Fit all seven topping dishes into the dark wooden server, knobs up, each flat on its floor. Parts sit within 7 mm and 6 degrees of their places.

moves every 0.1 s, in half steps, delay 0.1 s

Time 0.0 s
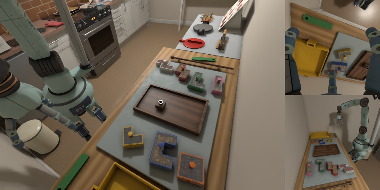C548 R417583300501600500562500578142t500418647i571541647m429541647e379500376

hold
R500492500
R502476499e500478500
R502460499499500498500e499456498
R505452496e499446498
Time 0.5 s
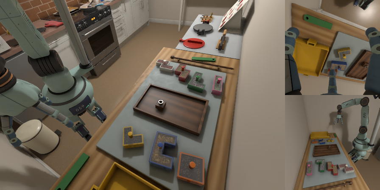C548 R417579301501600499562500578142t500418647i571541647m429541647e379499377

R503456498e500450497
R500464500e499452496
R497482502501500502500e501462494
R497500502
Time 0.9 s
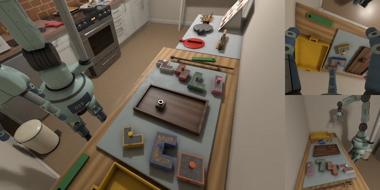C548 R417570300501600499562500578142t500418647i571541647m429541647e379487376

R497506502
hold
hold
hold
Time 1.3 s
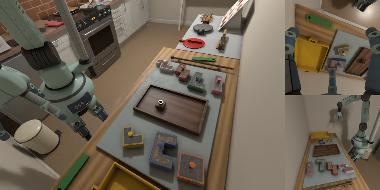C548 R416571301501600500562500578142t500418647i571541647m429541647e379485376

B502502502
B510507510
B520516521
B529524531
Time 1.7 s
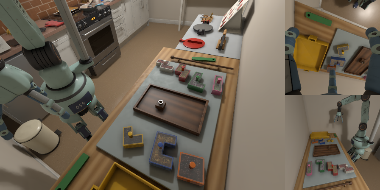C548 R421570301501600500560500580142t500418647i571541647m429541647e381485376

B535529537
B538531541
B536529539
B530525533
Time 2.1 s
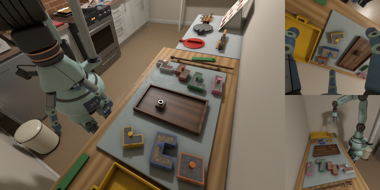C548 R452571309501600500551500586142t500418647i571541647m429541647e401485378

B522518524
B511509512
hold
hold
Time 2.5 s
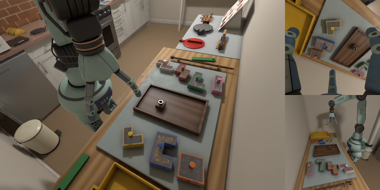C548 R468571314500600500546500589142t500418647i571541647m429541647e415485381

hold
hold
hold
hold
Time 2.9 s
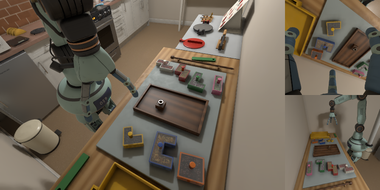C548 R466570314501600500546500589142t500418647i571541647m429541647e414485381

hold
R500514500t500507500i494497500m506497500
R504532502t500512500i490494500m510494500
R508560501t500511500i490494500m510494500
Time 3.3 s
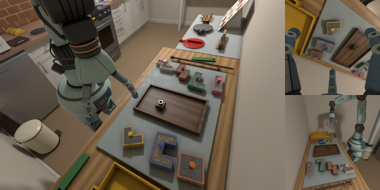C548 R466573314501600500546500589139t500422647i567539647m433539647e415485380

R508586501t500509499i491495499m509495499
R510608500t500506500i491495500m509495500
R513624500500498500500t500505500i490495500m510495500
R516628500t500505500i490494500m510494500
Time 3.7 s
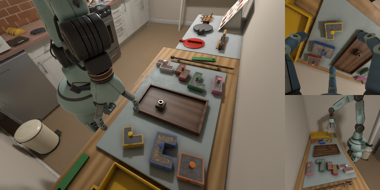C548 R468593314500600500546500589112t500434647i555532647m445532647e420488374

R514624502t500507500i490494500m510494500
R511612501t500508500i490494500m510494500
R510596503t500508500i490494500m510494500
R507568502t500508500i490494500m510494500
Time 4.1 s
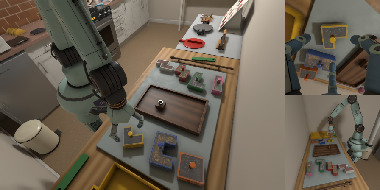C548 R471620314500600500545500589088t500443647i543525647m457525647e431495362

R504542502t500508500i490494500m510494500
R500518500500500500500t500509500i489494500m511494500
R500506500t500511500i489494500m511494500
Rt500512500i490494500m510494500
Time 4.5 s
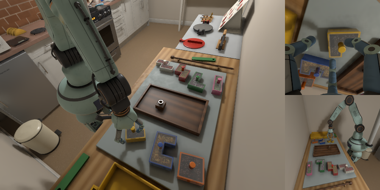C548 R472628314500600500545500589062t500453647i531518647m469518647e436499357

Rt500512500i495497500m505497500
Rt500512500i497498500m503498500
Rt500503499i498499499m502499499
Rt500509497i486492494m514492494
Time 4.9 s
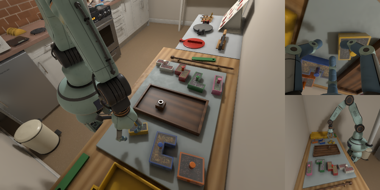C548 R472628314500600500545500589041t500468647i523514647m477514647e436499357

R501500502t500505500i499500500m501500500
R504500512t500503501m498501501
R508498527i505503502m495503502
R517498548t500501500i503501501m497502501
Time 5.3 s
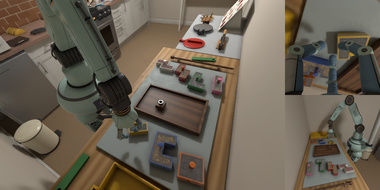C548 R473628316500600500545500589034t500473646i520512646m480512646e436499358

R524500563
R520500555
R513500536
R506500518
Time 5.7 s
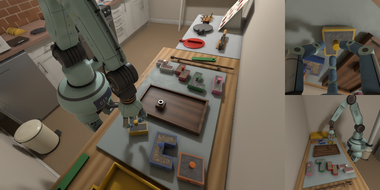C548 R477628327500600500545500589035t500474646i522513647m478513647e437497363

hold
hold
hold
R500516500t500504500i496498500m504497500
R500532500
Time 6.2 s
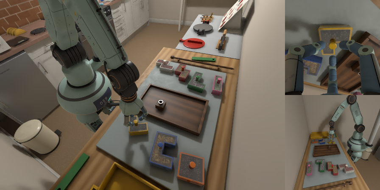C548 R478628329500600500545500589035t500474646i522513647m478513647e438497364

R503534500t500504500i495498500m504497500
R501528502t500504500i495497500m504497500
R500518500t500504500i496497500m504498500
R500510500t500504500i495497500m505498500
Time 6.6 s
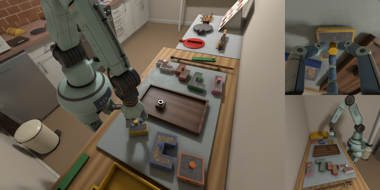C548 R478634329500600500545500589025t500479646i517510647m482510647e441500361

R500504500t500504500i495497500m505498500
R500502500t500504501i495497500m505497500
Rt500504501i499500500m505497500
Rt500501500i498499499m502499499
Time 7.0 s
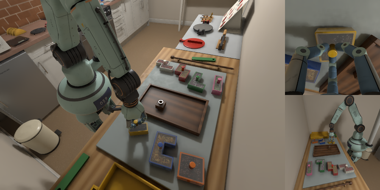C548 R478636329500600500545500589015t500484647i513507647m487508647e442500360

Rt500507496i489494494m510494494
Rt500514492i479488487m519489487
Ri480489488
Ri482490489m517490489
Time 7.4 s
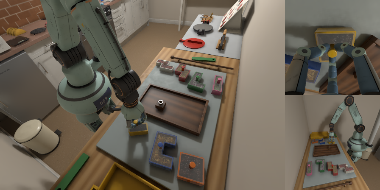C548 R478636329500600500545500589011t500486646i511506647m488507646e442500360

R500498500i482490488m518490489
R500488500i481489488
R500472500t500514492m519490488
R507450505500508500500i480489487
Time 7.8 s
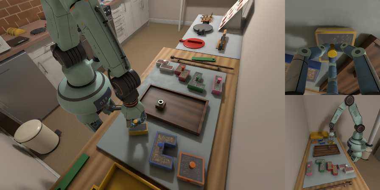C548 R478634329500600500545500589011t500486646i511506647m488507646e442500361

R516432510500518500500t500515492m520489487
R530432522498534501500t500516491i478487485m522488485
R543446532498550501500t500518490i476486483m524487484
R559468540500564500500
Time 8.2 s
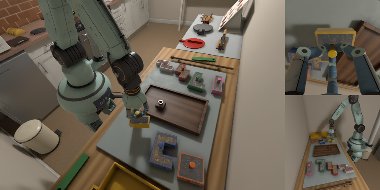C548 R482621333500600500562500579011t500486646i511506647m488507646e436495368

R570486547502576499500m523487484
R572498550500582500500
R572500550500582500500
R571500551500582500500
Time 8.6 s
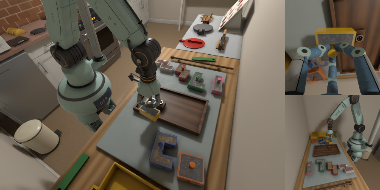C548 R497618343499600499595501533011t500486646i511506646m489507646e440495372

R572498553499584498500
R574500552500584497500
R572500550502582499500
R572502550500582500500
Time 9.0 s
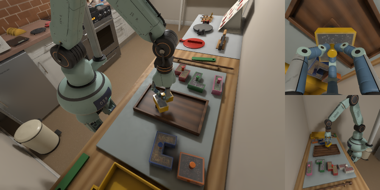C548 R514618355500600500595500470011t500486646i511506646m489507646e449499376

R569506550499580498500
R560520544500570497500
R550530537500560497500
R535530526502542499500
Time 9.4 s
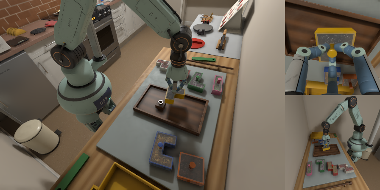C548 R528621365500600500565500424011t500486646i511506646m489507646e459505379

R521520514500524500500
R509510505499512498500
hold
hold
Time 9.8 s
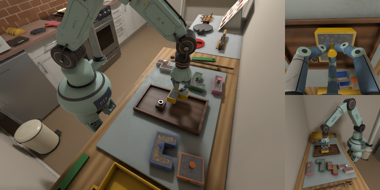C548 R532625368500600499551500414011t500486646i511506646m489507646e464510380

hold
hold
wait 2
R500500503502498499500
R498500504502496499500
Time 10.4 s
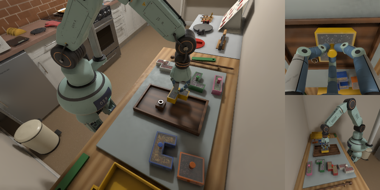C548 R532625368500600500552500414011t500486646i511506646m489507646e464510380

R497500505
R499502506500498497500
R500506503
R500508500500500500500
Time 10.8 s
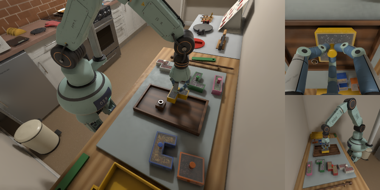C548 R532625369502600500554499416011t500486646i511506646m489507646e463509380

R500510500
R500508500
R500508500
R500508500
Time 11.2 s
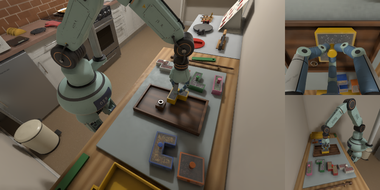C548 R532628369501600500553499416011t500486646i511506646m489507646e464510380

R500510500
R500510500
R497510500
R497508500
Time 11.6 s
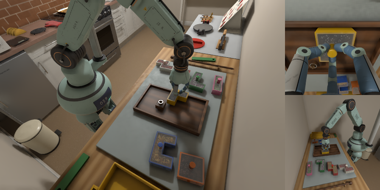C548 R532630369501600500553499415011t500486646i511506646m489507646e465511380

R500508500
R500510500
R500510500
R500506500
